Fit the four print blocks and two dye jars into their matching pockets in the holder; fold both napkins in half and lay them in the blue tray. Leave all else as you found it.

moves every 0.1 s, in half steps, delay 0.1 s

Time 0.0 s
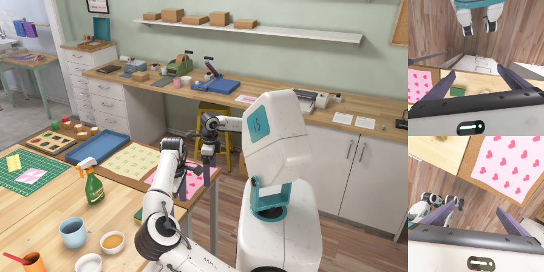C530 R507709521500600500521500598128e573666545 L477690445500600500479500402128e475634370

hold
E509501
E531505
E563509
E596514
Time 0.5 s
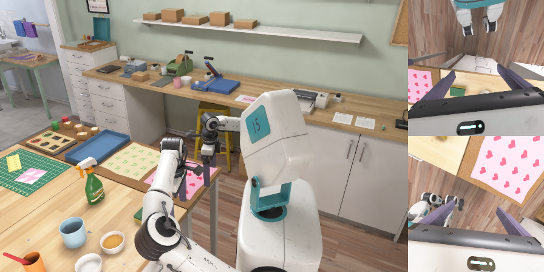C530 R507709521500600500521500598128e573666545 L477690445500600500479500402128e475634370

E622518
E638521
E642521
E633520
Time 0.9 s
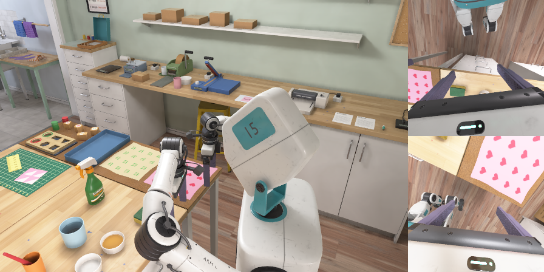C530 R507709521500600500521500598128e573666545 L477690445500600500479500402128e475634370

E611516
E579512
hold
hold
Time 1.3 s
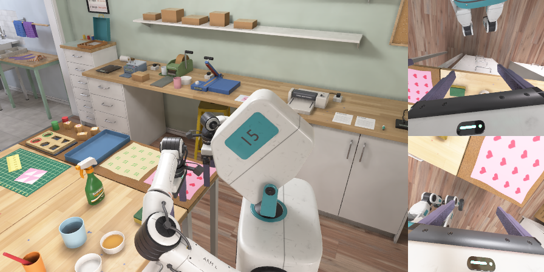C530 R507709521500600500521500598128e573666545 L477690445500600500479500402128e475634370

hold
hold
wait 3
R500498500 L500498500
R500486500e500486500 L500486500e500486500
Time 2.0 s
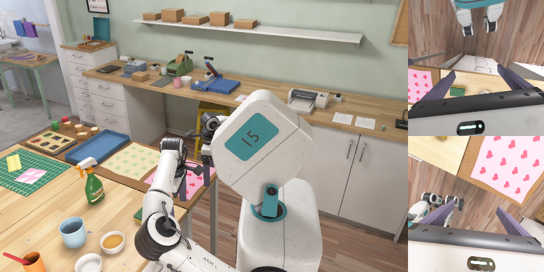C530 R507709521500600500521500598128e573666545 L477690445500600500479500402128e475634370

R500470500e500470500 L500470500e500468500
R500456500e500456500 L500456500e500458500
R500448500e498452500 L500448500e502454502
R500450500e498454500 L500450500e502456502
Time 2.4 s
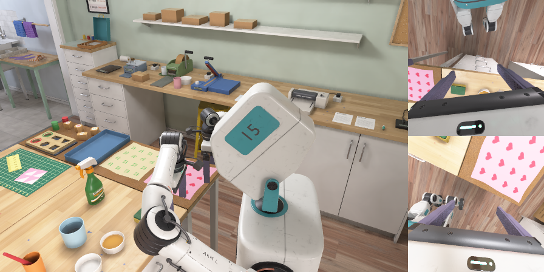C530 R507699521500600500521500598128e573657545 L477681445500600500479500402128e475626371

R500458500e500458500 L500456500e500458500
R500460500e500458500 L500460500e500460500
R500468500e502464500 L500468500e498462498
R500482500e502478502 L500484500e496474499
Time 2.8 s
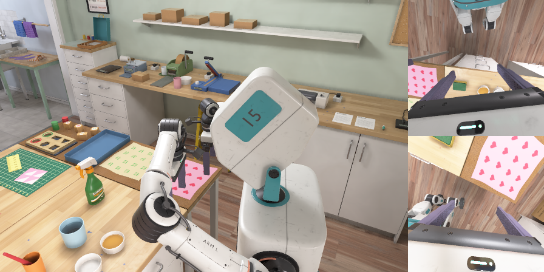C530 R507691521500600500521500598128e573649545 L477673445500600500479500402128e475617370

L500496500
hold
hold
hold
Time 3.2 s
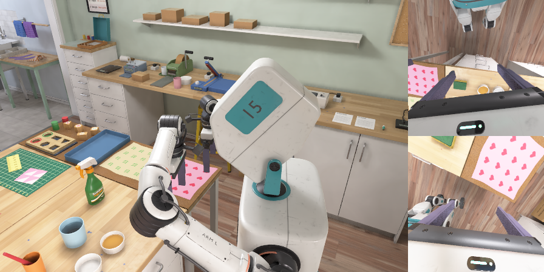C530 R507690521500600500521500598128e573648545 L477672445500600500479500402128e475615370

hold
B500500498
B500500493
B500500486
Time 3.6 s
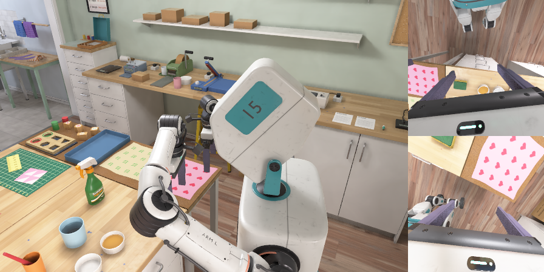C530 R508690522500600500523500597128e574648545 L478672446500600500478500403128e474615371

B500500480
B500500474
B500500467
R502500501 B500500461
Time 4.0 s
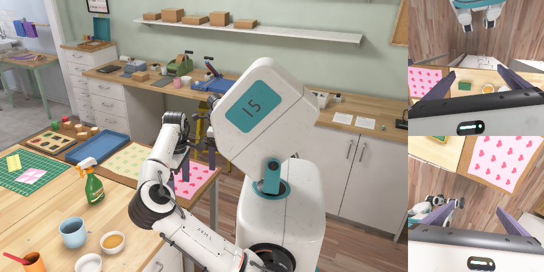C530 R516690526500600500530500596128e585648544 L481672452500600500471500404128e472615378

L501500502 B500500456
B500500450
B500500445
B500500440
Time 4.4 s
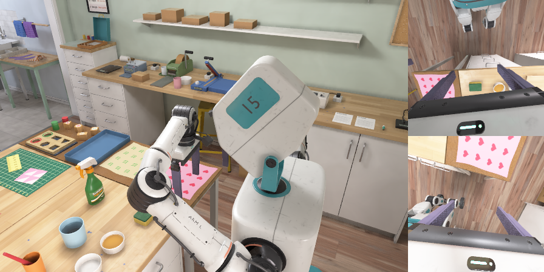C530 R535690531500600500543500590128e605648539 L488672464500600500457500410128e469615392

B500500436
B500500432
R502500499 B500500428
B500500425
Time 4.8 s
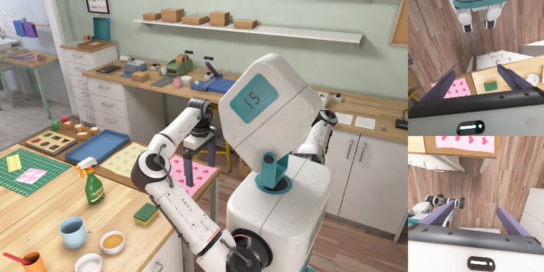C530 R561690534500600500561500579128e631648528 L501672478500600500439500421128e468615412

L503500500 B500500422
B500500419
B500500417
B500500417
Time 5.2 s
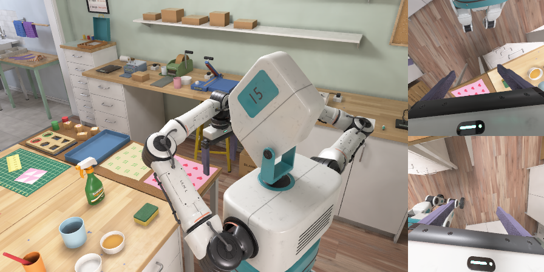C530 R592690531500600500578500562128e658648508 L521672490500600500422500438128e472615435

B500500416
B500500415
B500500415
B500500416
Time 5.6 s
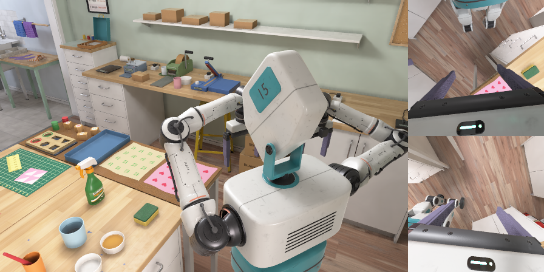C530 R622690520500600500592500540128e681649480 L543672498500600500408500460128e482615457

B500500417
B500500419
B500500421
B500500423
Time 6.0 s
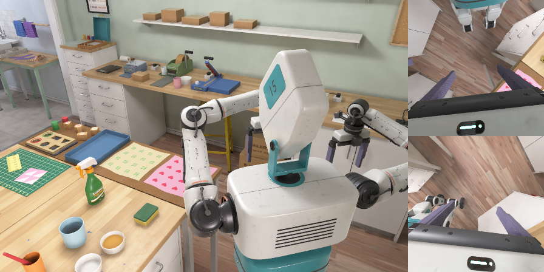C530 R648690501500600500599500516128e695649449 L566672500500600500401500483128e496615475

B500500426
B500500430
B500500434
B500500438
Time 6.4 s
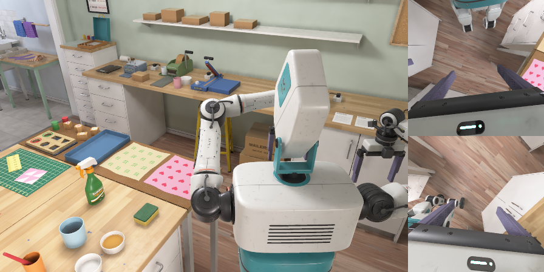C530 R668690478500600500600500493128e701649419 L588672497500600500400500507128e513615488

B500500443
B500500448
L498500500 B500500453
R500500502 B500500458
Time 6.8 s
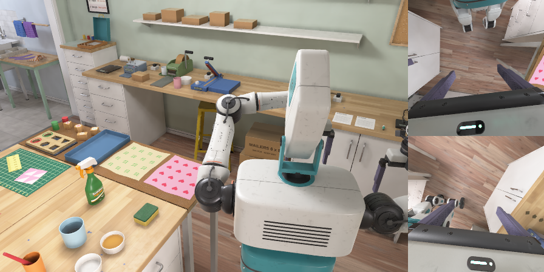C530 R677690463500600500598500479128e701648397 L600672492500600500402500521128e526615495

B500500464
B500500470
R498500501 B500500477
L499500502 B500500483
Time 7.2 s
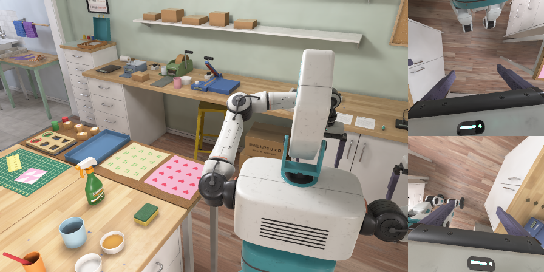C530 R682690452500600500595500470128e699648384 L608672489500600500405500530128e534615498

R499500503 B500500490
hold
B504500500
B510500500
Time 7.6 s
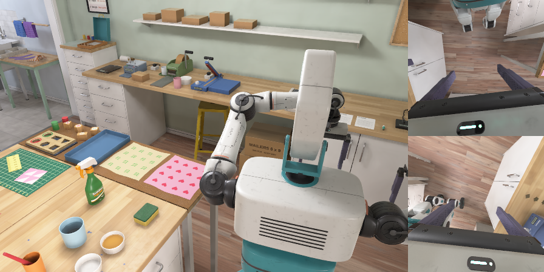C530 R682690451500600500595500468128e699648382 L609672488500600500405500532128e536615499

L501500502 B518500500
B525500500
B532500500
B538500500
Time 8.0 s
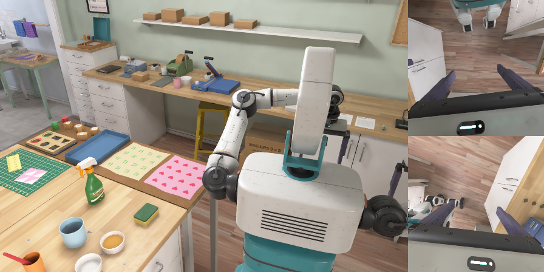C530 R686690460500600500595500468128e702648392 L613671498500600500405500532128e539615509

B544500500
B550500501
B555500501
B559500500
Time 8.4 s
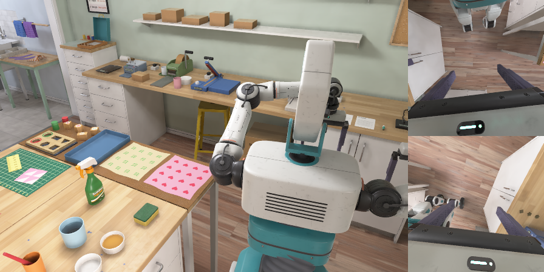C530 R692690481500600500595500468128e709648412 L619671518500600500405500532128e546615529

B563500500
B566500501
B569500501
B571500501
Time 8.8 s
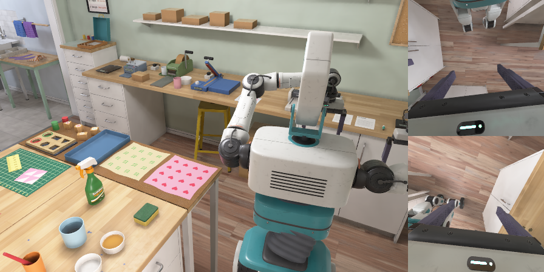C530 R703690512500600500595500468128e718648440 L630671549500600500405500531128e555615556

B572500500
B572500500
B571500501
B570500501
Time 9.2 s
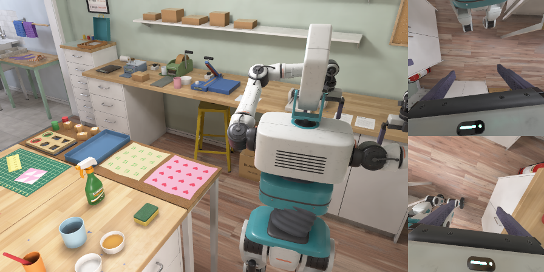C530 R711690538500600500595500469128e728648470 L638672576500600500405500531128e565615586

B569500501
B566500500
B562500500
B558500500
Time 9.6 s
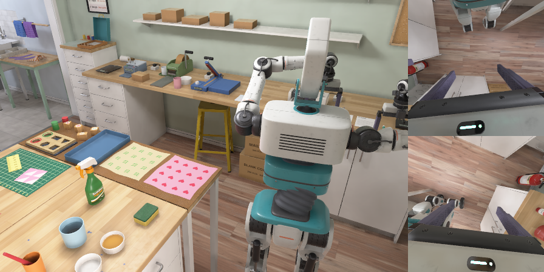C530 R720690566500600500595500469128e737648497 L647672603500600500405500531128e574615614

B554500501
B549500501
B544500501
B537500500
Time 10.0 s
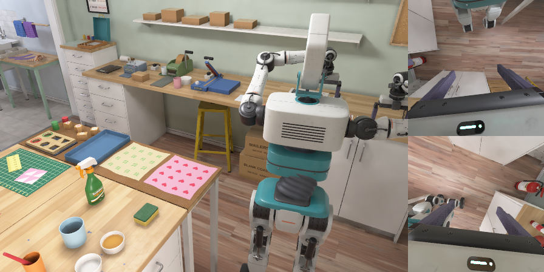C530 R727690587500600500595500469128e744648518 L654672624500600500405500531128e580615634

B531500500
B524500500
B517500500
B509500500
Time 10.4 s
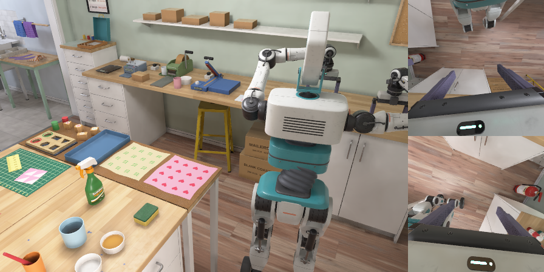C530 R731690598500600500595500469128e748648529 L657672635500600500405500531128e584615645

B503500501
B503500506
B506500513
B511500521
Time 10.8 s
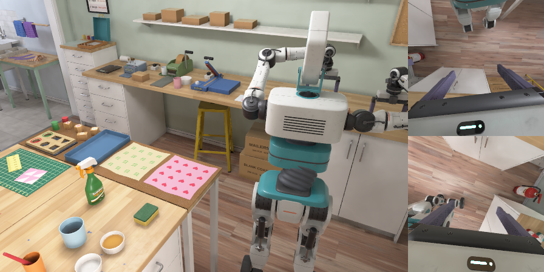C530 R730690603500600500596500471128e749648533 L656671638500600500404500529128e583615646

B515501528
B519501535
R499500502 B523501542
L499500502 B526501549
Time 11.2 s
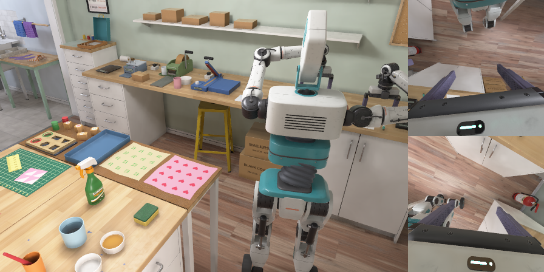C530 R727690621500600500598500481128e752647555 L650671649500600500402500519128e575615650

B529501555
B532502560
B534502565
R498500502 B536502570
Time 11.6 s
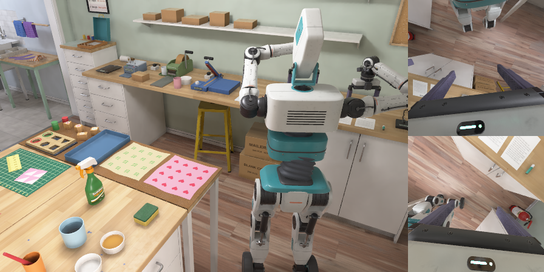C530 R716690654500600500600500499128e753647594 L635671667500600500400500501128e561615655

L498500500 B539502574
B541503577
B542504580
B542504582
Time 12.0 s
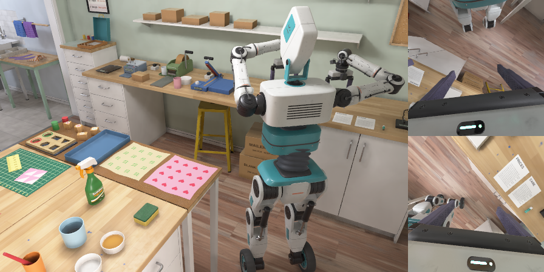C530 R693690693500600500598500522128e743647643 L612672687500600500402500478128e543615658

R498498500 B543503583
B544503583
B544503583
B543503582
